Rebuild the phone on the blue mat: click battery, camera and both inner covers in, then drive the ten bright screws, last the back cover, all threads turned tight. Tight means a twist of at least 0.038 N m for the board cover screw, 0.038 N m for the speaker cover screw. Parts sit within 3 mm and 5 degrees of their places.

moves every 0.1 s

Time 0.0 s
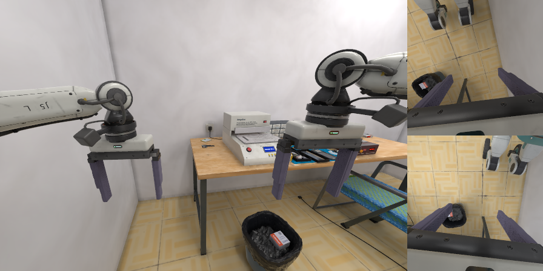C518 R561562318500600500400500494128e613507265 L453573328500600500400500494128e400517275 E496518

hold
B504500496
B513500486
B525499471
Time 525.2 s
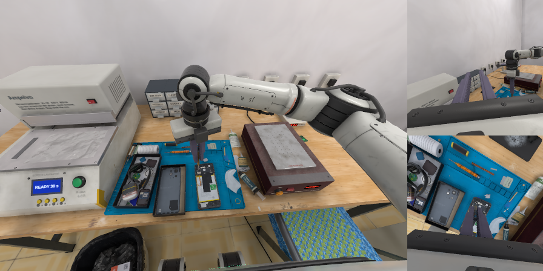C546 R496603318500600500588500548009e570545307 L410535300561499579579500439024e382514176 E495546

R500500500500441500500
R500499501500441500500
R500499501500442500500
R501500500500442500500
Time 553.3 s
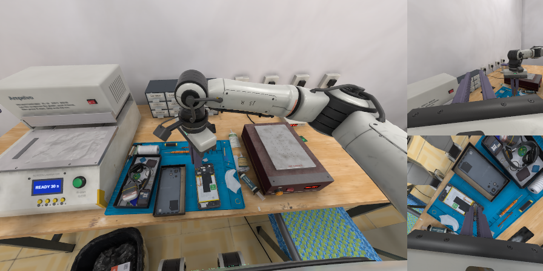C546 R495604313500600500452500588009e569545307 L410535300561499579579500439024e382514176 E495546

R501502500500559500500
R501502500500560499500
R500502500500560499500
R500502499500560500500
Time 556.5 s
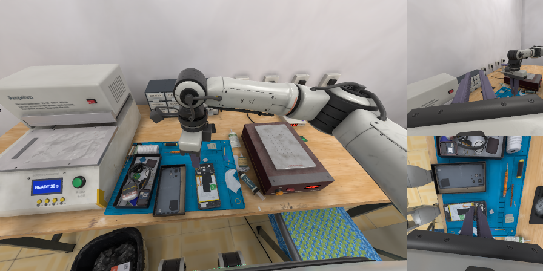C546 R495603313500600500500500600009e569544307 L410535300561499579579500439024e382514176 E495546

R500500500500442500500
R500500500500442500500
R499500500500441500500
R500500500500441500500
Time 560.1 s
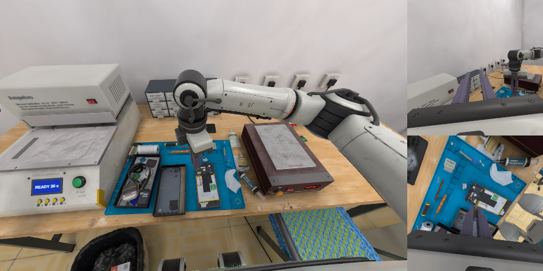C546 R494603313500600500542500409009e568547307 L410535300561499579579500439024e382514176 E495546

hold
R500500500
R500498500500496500500
R500498500500475500500
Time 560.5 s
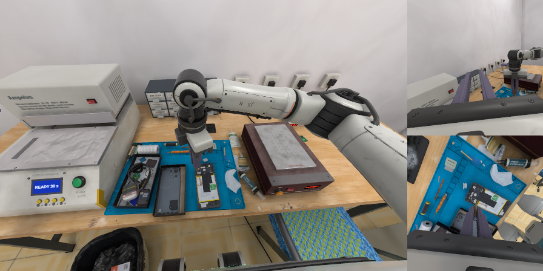C546 R494603313500600500548500412009e568547307 L410535300561499579579500439024e382514176 E495546

R500499500500453500500
R500500501500443500500
R500500501500442500500
R501500500500442500500
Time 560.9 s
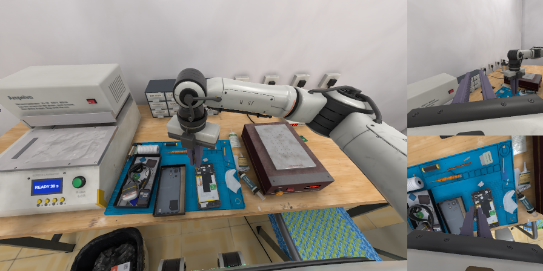C546 R494603313500600500598500479009e568546307 L410535300561499579579500439024e382514176 E495546

R501500499500442500500
R500500500500442500500
R500500500500441500500
R500500500500441500500
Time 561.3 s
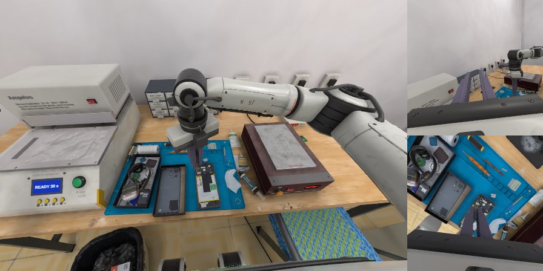C546 R494603313500600500578500563009e569545307 L410535300561499579579500439024e382514176 E495546

R501500501500442500500
R501500501500442500500
R500500501500441500500
R500500500500441500500
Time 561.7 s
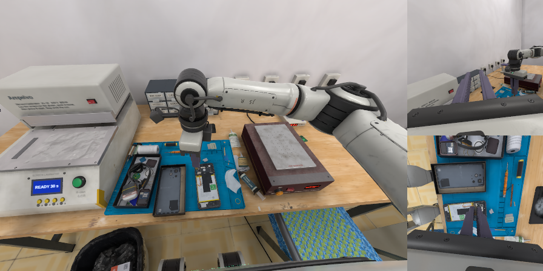C546 R495603313500600500511500599009e569544307 L410535300561499579579500439024e382514176 E495546

R500500500500442500500
R500500500500442500500
R500500500500442500500
R499500500500442499500
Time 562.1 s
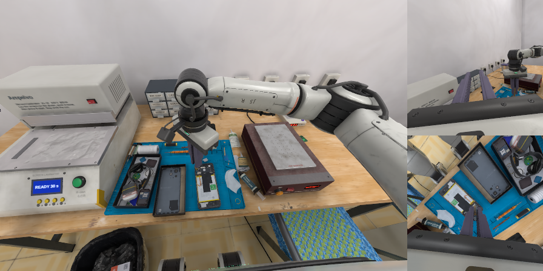C546 R495603313500600500430500572009e569544307 L410535300561499579579500439024e382514176 E495546

R499500500500441499500
R499500500500441500500
R500500500500442500500
R500500500500442500500
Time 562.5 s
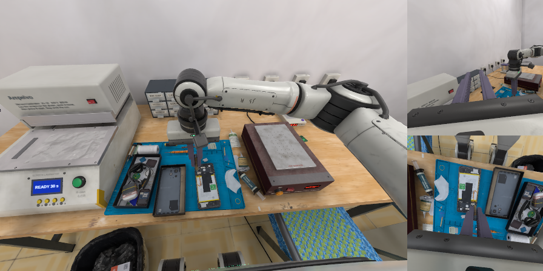C546 R494603313500600500400500491009e569543307 L410535300561499579579500439024e382514176 E495546

R499500500500445500500
R500501500500466500500
R501502500500493500500
R501502500500523500500
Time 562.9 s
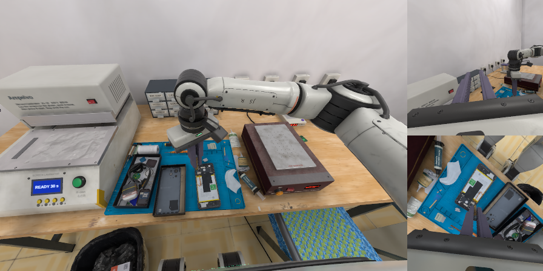C546 R494603313500600500417500444009e569543307 L410535300561499579579500439024e382514176 E495546

R501502500500547500500
R501502500500557500500
R501502500499559500500
R501502500499559500500
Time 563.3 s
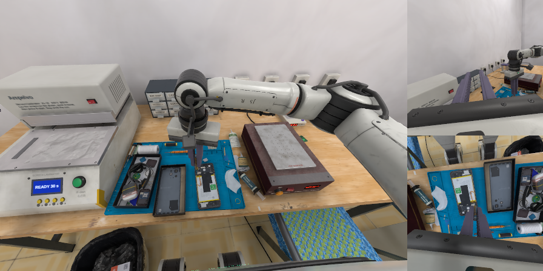C546 R495603313500600500404500529009e569543307 L410535300561499579579500439024e382514176 E495546

R501502499500560500500
R501502499500560500500
R500502500499559500500
R500502500499559500500
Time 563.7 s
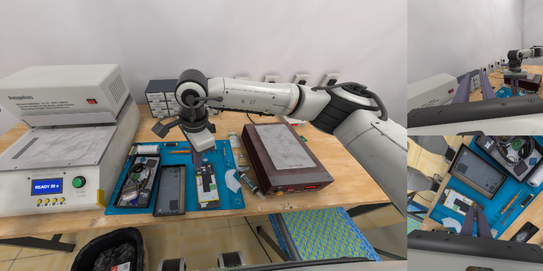C546 R495603313500600500462500592009e569544307 L410535300561499579579500439024e382514176 E495546

R500502499500560500500
R500502499500560500500
R500502500500559500500
R500502500500559500500
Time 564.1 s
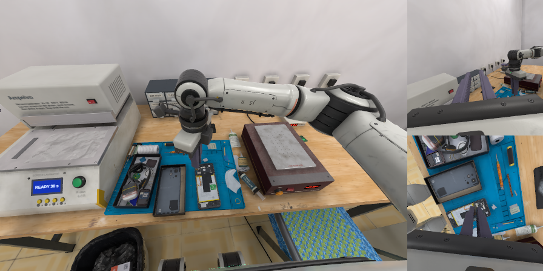C546 R495603313500600500548500588009e569545307 L410535300561499579579500439024e382514176 E495546

R500502500500560500500
R500502500500560500500
R500501500500560500500
R500501500500559500500
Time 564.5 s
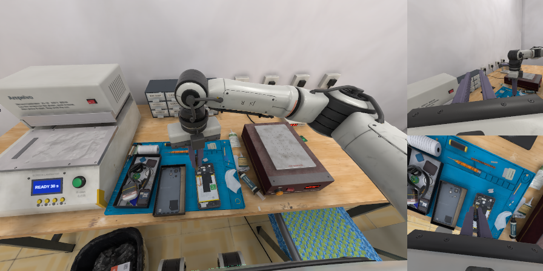C546 R495603313499600500596501528009e569546307 L410535300561499579579500439024e382514176 E495546

R500502499500559500500
R500502500500559500500
R499501500499559500500
R499501500499558500500
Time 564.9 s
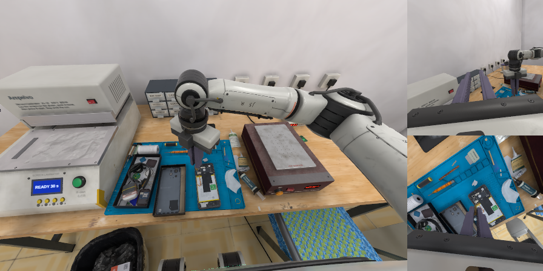C546 R494603313499600500575501434009e569547307 L410535300561499579579500439024e382514176 E495546

R499501500500554499500
R500501500500534500500
R500501500499512500500
hold
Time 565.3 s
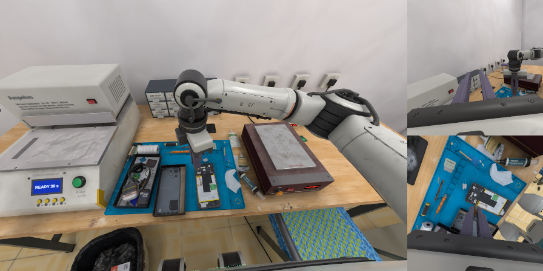C546 R494604313500600500542500409009e568548307 L410535300561499579579500439024e382514176 E495546

R500501499500500500500
hold
R500501500
hold
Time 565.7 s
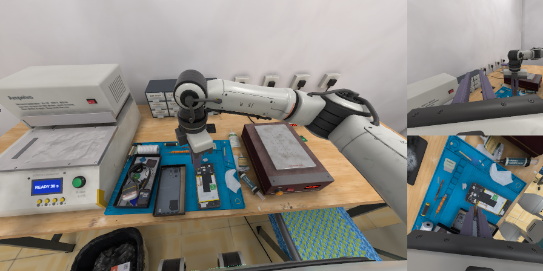C546 R494604313500600500542500409009e569548307 L410535300561499579579500439024e382514176 E495546

hold
R500500500
R499498501500495500500
R499498501500475500500
R500499500500454500500
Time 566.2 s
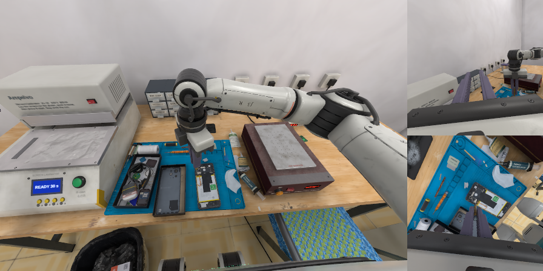C546 R494603313500600500556500417009e568547307 L410535300561499579579500439024e382514176 E495546

R501500500500444500500
R501500500500442500500
R501500500500441500500
R500500500500441500500
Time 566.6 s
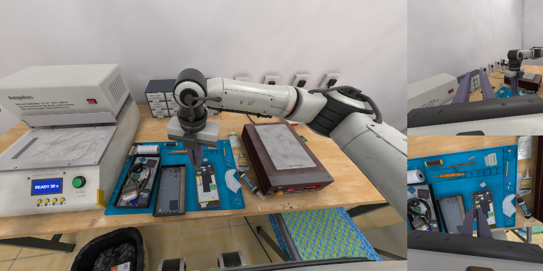C546 R494603313500600500599500490009e569546307 L410535300561499579579500439024e382514176 E495546

R500500500500442500500
R500500500500442500500
R501500500500442501500
R501500501500441501500
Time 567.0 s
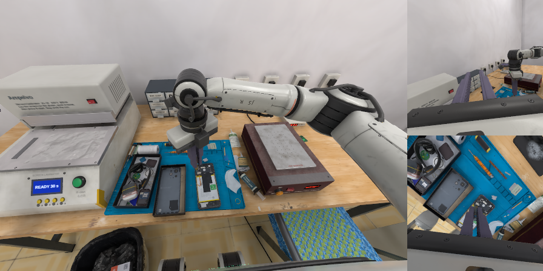C546 R494603313500600500578500563009e569545307 L410535300561499579579500439024e382514176 E495546

R500500501500441500500
R500500500500442499500
R500500500500442500500
R500500501500442500500
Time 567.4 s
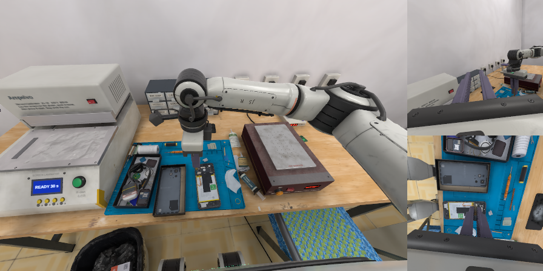C546 R495603313500600500489500599009e569544307 L410535300561499579579500439024e382514176 E495546

R500500501500441500500
R499500500500441500500
R500500500500442500500
R500500500500442500500
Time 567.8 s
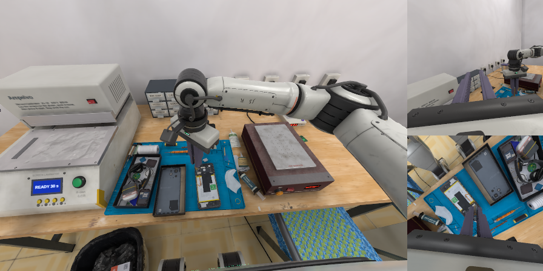C546 R494603313500600500422500563009e569543307 L410535300561499579579500439024e382514176 E495546

R499500500500442500500
R499500500500441500500
R499499500500441500500
R500500500500446500500
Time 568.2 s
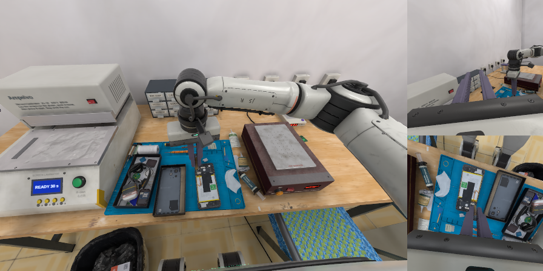C546 R494603313500600500405500468009e569543307 L410535300561499579579500439024e382514176 E495546

R500501499500467500500
R501503499500492500500
R501502500500523500500
R501501500500547499500
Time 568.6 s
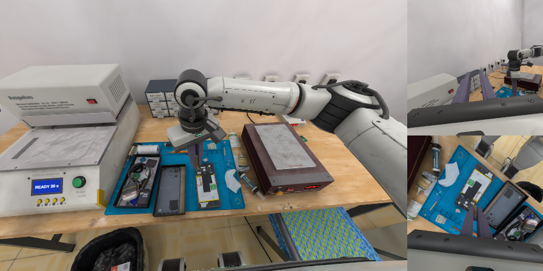C546 R494604313500600500415500448009e569543307 L410535300561499579579500439024e382514176 E495546

R501502500500557499500
R500502500500558500500
R500502500500559500500
R501502500500559500500
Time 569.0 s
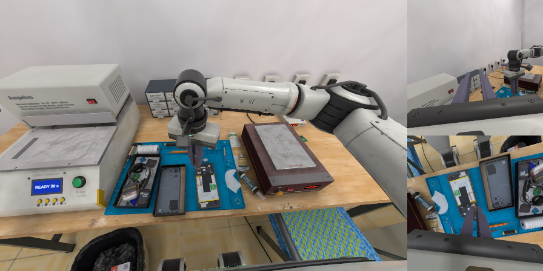C546 R495604313500600500408500540009e569544307 L410535300561499579579500439024e382514176 E495546

R501502500500559500500
R501502500500559500500
R500502500500559500500
R500502499500559500500
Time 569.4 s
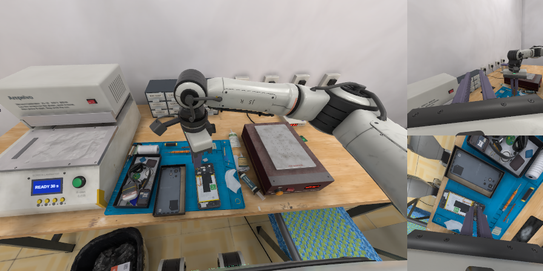C546 R495603313500600500473500596009e569544307 L410535300561499579579500439024e382514176 E495546

R500502499500559500500
R501502499500559500500
R501502500500559500500
R500501500500559500500
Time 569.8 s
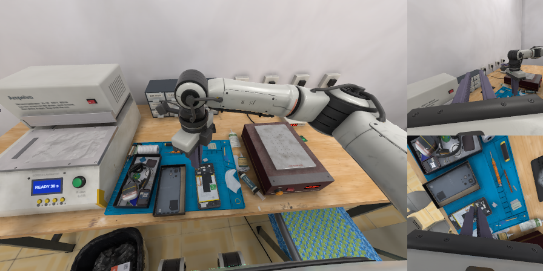C546 R495604313500600500549500587009e569545307 L410535300561499579579500439024e382514176 E495546

R500501500500559500500e498506500
R500502500500559500500
R499502499500558500500
R499501499500558500500
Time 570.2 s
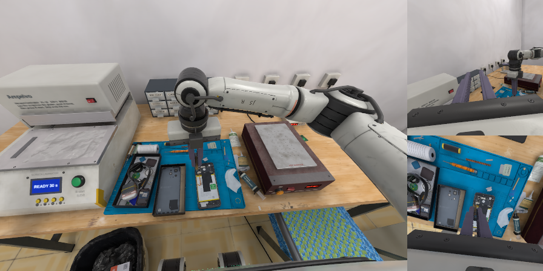C546 R495603313500600500600500506009e569546307 L410534300561499579579500439024e383514176 E495546

R499501500500559500500
R500502500499559500500
R500501500499558500500
R500501500500554500500
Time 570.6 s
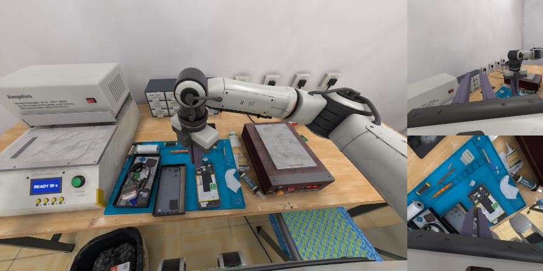C546 R494603313500600500567500426009e569547307 L410534300561499579579500439024e383514176 E495546

R500502500500534500500
R500501500500512500500
hold
hold
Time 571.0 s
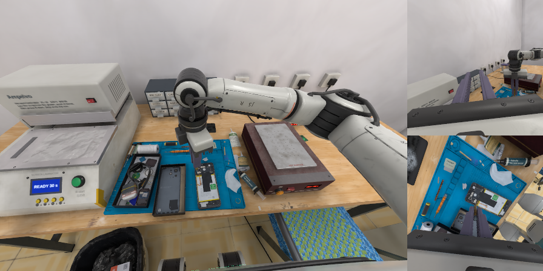C546 R494603313500600500542501409009e569548307 L410534300561499579579500439024e383514176 E495546

R500500500
R499498500500496500500
R499498500500475500500
R500499501500453500500
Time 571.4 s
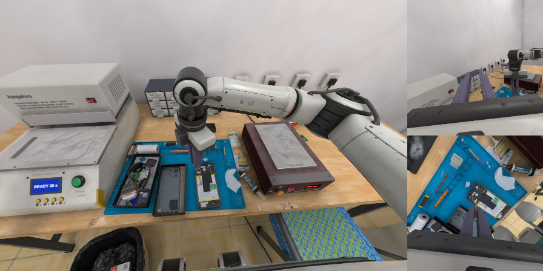C546 R494602313500600500564500423009e568547307 L410534300561499579579500439024e383514176 E495546

R501500500500444500500
R501500500500442500500
R500500500500442500500
R500500500500442500500
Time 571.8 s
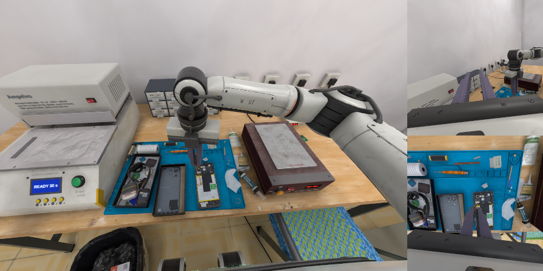C546 R494602313500600500599500490009e569546307 L410534300561499579579500439024e383514176 E495546

R500500500500441500500
R501500500500441500500
R501500501500442500500
R501500501500442500500
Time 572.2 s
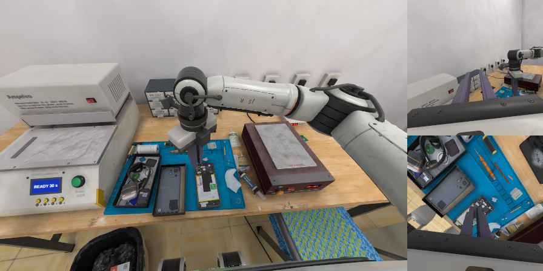C546 R495602313500600500562500578009e569545307 L410534300561499579579500439024e383514176 E495546

R500500501500442500500
R500500500500442500500
R500500500500441500500
R500500500500441500500
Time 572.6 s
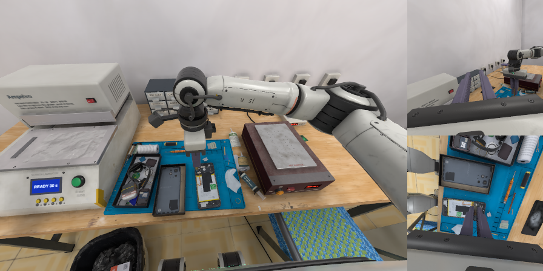C546 R495602313500600500478500598009e569544307 L410534300561499579579500439024e383514176 E495546

R499500500500442500500
R499500500500442500500
R500500500499441500500
R500500501499441500500
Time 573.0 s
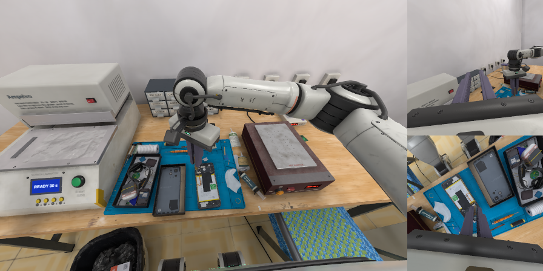C546 R494602313500600500416500554009e569543307 L410534300561499579579500439024e383514176 E495546

R500500501500442500500
R500499500501442500500
R499499499500442500500
R499500499500446500500
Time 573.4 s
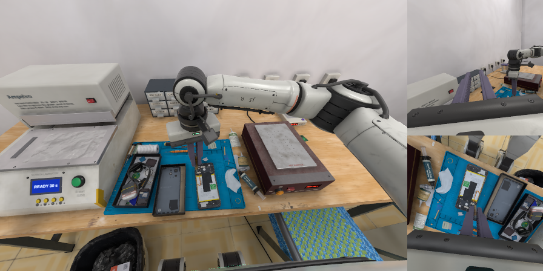C546 R494602313500600500409500459009e569543307 L410534300561499579579500439024e383514176 E495546

R500502500500466500500
R501503500500492500500
R501503500500523500500
R501502500500547500500
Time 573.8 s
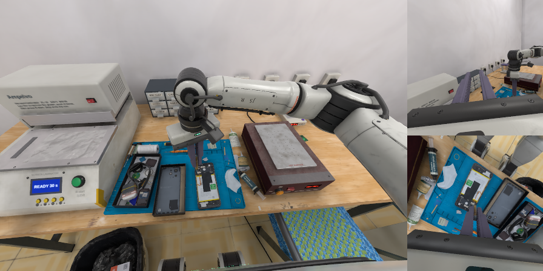C546 R494603313500600500411500455009e569543307 L410534300561499579579500439024e383514176 E495546

R501502500500557500500
R501502500500559500500
R501502500500560500500
R501502500500560500500
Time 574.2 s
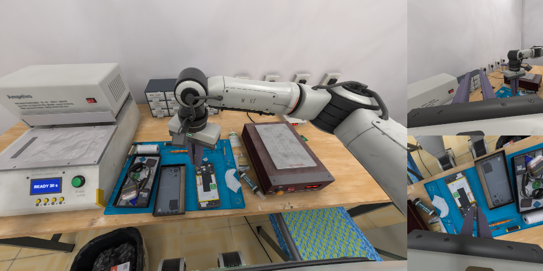C546 R495603313500600500413500549009e569544307 L410534300561499579579500439024e383514176 E495546

R501502500500560500500
R501502500500560500500
R501502500500559500500
R501502500500559500500
